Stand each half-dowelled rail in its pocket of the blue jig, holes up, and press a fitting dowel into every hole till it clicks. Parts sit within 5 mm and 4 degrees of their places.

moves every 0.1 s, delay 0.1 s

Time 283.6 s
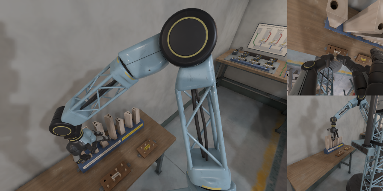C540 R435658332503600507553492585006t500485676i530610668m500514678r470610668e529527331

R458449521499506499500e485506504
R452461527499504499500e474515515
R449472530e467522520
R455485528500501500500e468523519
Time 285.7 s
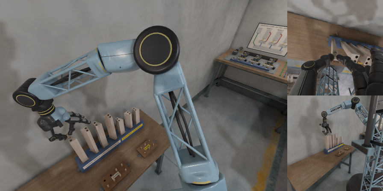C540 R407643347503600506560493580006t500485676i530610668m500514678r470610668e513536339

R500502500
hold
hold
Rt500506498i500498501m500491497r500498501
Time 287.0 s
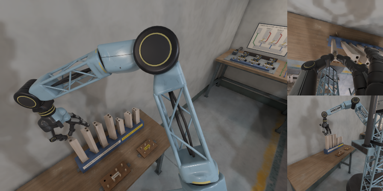C540 R407643347503600505560494580004t500485676i530596675m500513678r470597675e513537339

Rr500498501
hold
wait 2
R500502500
hold
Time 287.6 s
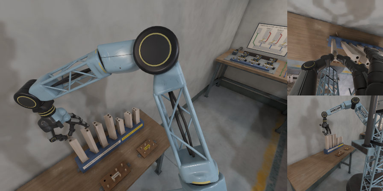C540 R407644347503600506560494580004t500486676i530595675m500513678r470595676e513537339

hold
hold
Rt500508497m500487495
R500502501i500499501m500486495
hold
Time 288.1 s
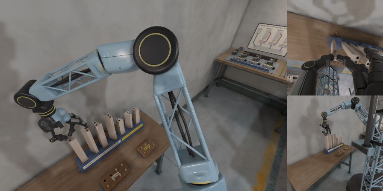C540 R407644347503600506560494580003t500486676i530595676m500512678r470595676e513537339

R500502500
hold
hold
R500501501
Rm500489495
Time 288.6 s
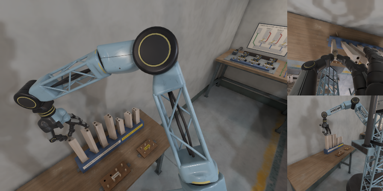C540 R407644347503600505560494580002t500486676i530595676m500512678r470595676e513537339

R499500502t500507497m500490496
Rt500505498m500495498
R499500501t500502499i500502499m500498499r500502499
Ri500504498m500497499r500504498
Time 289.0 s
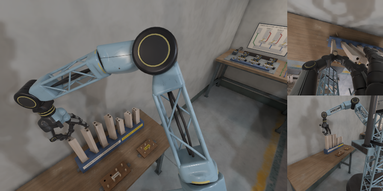C540 R406644347503600505560494580000t500489675i530595676m500508676r470595676e513537339

Rt500499501i500530481m500502502r500530481
R500499500t500502501i500529481m500499502
hold
Rt500502499i500507494m500496498r500507494
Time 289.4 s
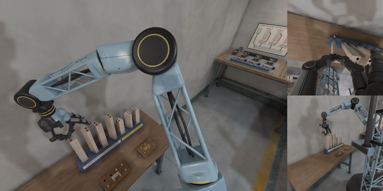C540 R406644347504600505560494580000t500488676i530621661m500509678r470620661e512537340

Rt500506498i500499501m500491496r500496503
Rt500505498i500493506m500492497r500492506
Rt500504499i500493506m500495498r500492506
Rt500503499i500495504r500493505
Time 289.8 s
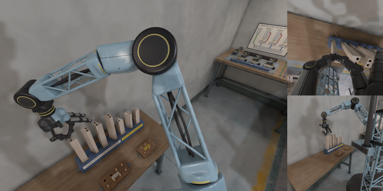C540 R406644347503600505560494580000t500489676i530619662m500508678r470618662e512537340

Rm500495498r500495504
Rr500496503
Rt500503499m500496498r500496503
Ri500503498
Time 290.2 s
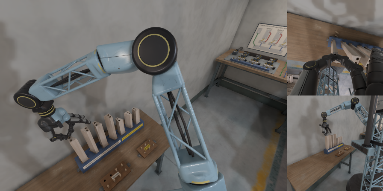C540 R406644347503600505560494580000t500489676i530614666m500508678r470612666e512537340

Rr500499501
Rt500502498
hold
R500497500t500502499
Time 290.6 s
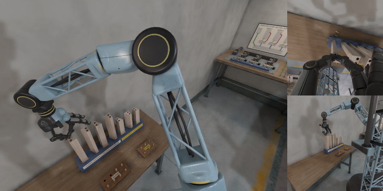C540 R406644347503600505560494580000t500489676i530616664m500509678r470611668e512537340

R500493500t500502499e502500501
R500493500
hold
hold
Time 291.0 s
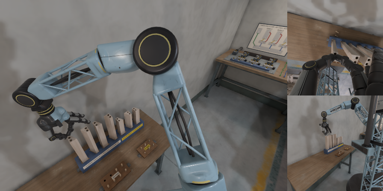C540 R406642348503600505560494580000t500488675i530617664m500508678r470611668e513537340

R501499499
R506495498t500501499i500501499m500498499r500501499
R512491495t500495500i500504496m500505500r500507495
R521493489500501500500t500490500i500507494m500511500r500512491
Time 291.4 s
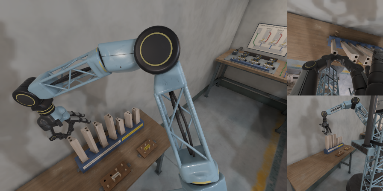C540 R407641347503600505560494580000t500488675i530617664m500508678r470611667e514536339

R529500484t500490500i500508493m500511500r500513490
R541512479501501500500m500508501e529480484
R550522476e532480483
R551534478500498500500r500501499e527485486
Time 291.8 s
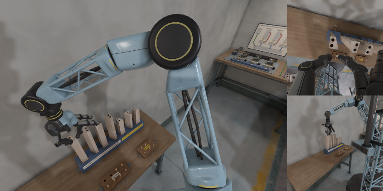C540 R421643340503600507561493579017t500479675i530624657m500519678r470624657e523529333

R546543483500496500500e518492493
R539553491500493500500t500500501e509502506
R535558496500491499500t500501501m500499500e501510516
R531561499499489499500e494516523
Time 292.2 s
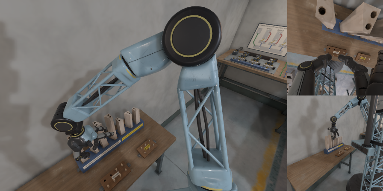C540 R438662334502600508555492583019t500478676i530625657m500520678r470625657e531526331

R529562501499489499500t500501500e491519525
R529563502500488500500e487521525
R529563502500488500500e484523525
R526559501500489500500e482524523
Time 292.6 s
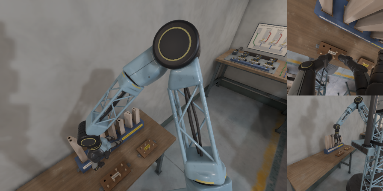C540 R452691335503600507539493592017t500479676i530625657m500519678r470625657e525536343

R524553501500490500500e482523520
R519540501501493500500e485518514
R513526500501497500500e488511508
R506513500
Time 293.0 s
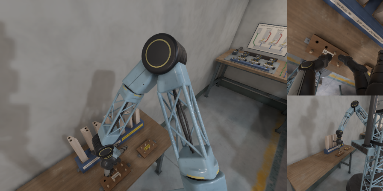C540 R460709335502600507529493595017t500479676i530625657m500519678r470625657e519544350

R503506500
R502502500
hold
hold
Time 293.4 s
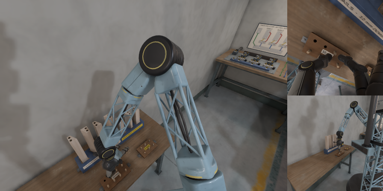C540 R461710335502600507529492595017t500479676i530625657m500519678r470625657e518545350

R500500500
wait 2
R501506501
R501511501
R500513500
R500511500t500502500m500497500
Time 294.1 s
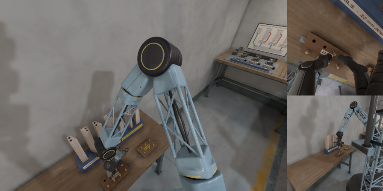C540 R461713335502600507529492595017t500479676i530625657m500519678r470625657e516547352

R501508500t500505500m500494500
R500504500
Rt500505500m500494500
Rt500505500m500494500
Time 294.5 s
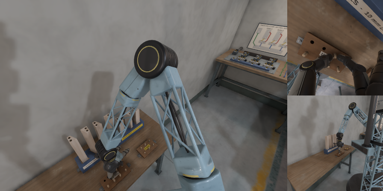C540 R461716335502600507529492595008t500482676i530625657m500514679r470625657e514548352

Rt500502499i500499501m500497498
Rt500503498i500495504m500494497r500496503
Ri500493506r500494505
Ri500493506m500495498r500493506
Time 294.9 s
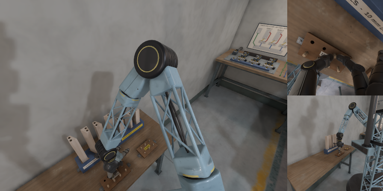C540 R461716335502600507529492595006t500484676i530623659m500513678r470623659e514548352

Ri500493506r500492506
Ri500493505r500493506
Rt500503499i500495503m500493497
R500501500t500506498i500495503m500489496r500494504
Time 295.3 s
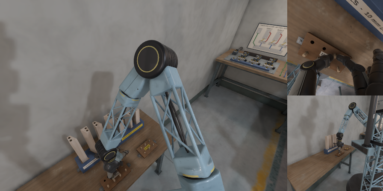C540 R461716335502600507529492595006t500484676i530614666m500513678r470615665e514548352

R500502500t500507497i500492505m500488495r500497502
R500502500i500492505r500497502
Ri500492505r500494504
Ri500492505
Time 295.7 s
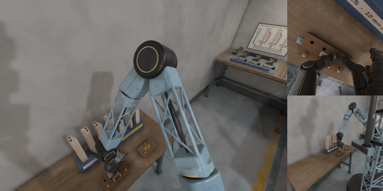C540 R461717335502600507529492595005t500484675i530606671m500512678r470611668e514549353

Ri500491504
hold
hold
R500502500i500498501r500499501
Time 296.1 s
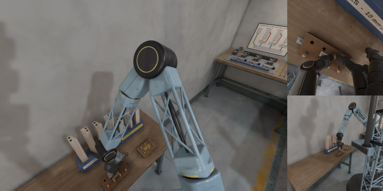C540 R461717335502600507529492595005t500484675i530596675m500512678r470605672e514549353

R500503500
hold
Rt500506498r500503498
hold
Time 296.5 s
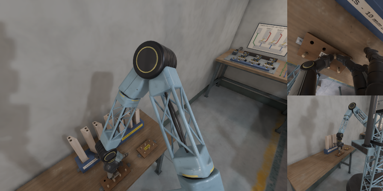C540 R461717335502600507529492595004t500485675i530595676m500512678r470604673e513549353

hold
Rt500503499m500494498r500501499
R500501500t500500499m500499500r500499500
Rt500499500m500501500
Rt500499500r500502499
Rt500499500m500501499
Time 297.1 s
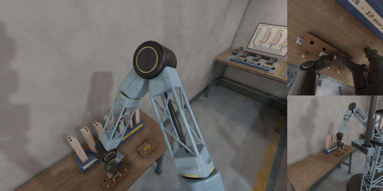C540 R461717335502600507529492595007t500484675i530595676m500514678r470599676e513549353

Rt500498500
Rt500496500m500503500
Rt500495500
Rm500502500
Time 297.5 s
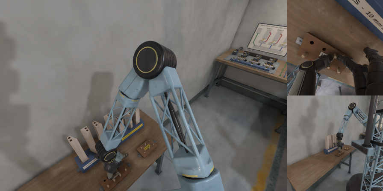C540 R461717335502600507529492595011t500481674i530595676m500516678r470604673e513549353

hold
Rt500497501
R500499500t500498501
R500497500
R501493500t500500501i500504498m500501500r500503498
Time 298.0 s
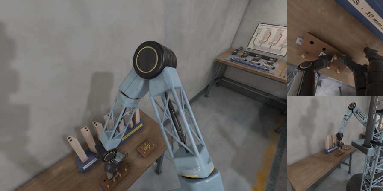C540 R461717335502600507529492595015t500478675i530595676m500517678r470604673e513549353

R499487500t500501500i500515492m500502500r500508494
R497481500i500520489r500514489e513490495
R494480500t500501500i500520488r500512491
R495482501i500515489
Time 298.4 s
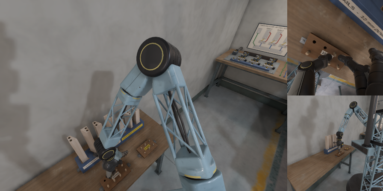C540 R460710335502600508529492595016t500479675i530614666m500518678r470611668e518545350

Ri500510492r500515487
R502502499i500506494r500513489
R505509500i500504496
R504507500r500509492
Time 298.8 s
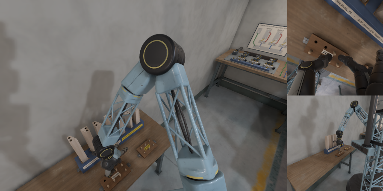C540 R460709335502600507529492595016t500479675i530623658m500519678r470620661e518544350

R502504500r500505496
Rr500505496
R501501499r500502498
hold
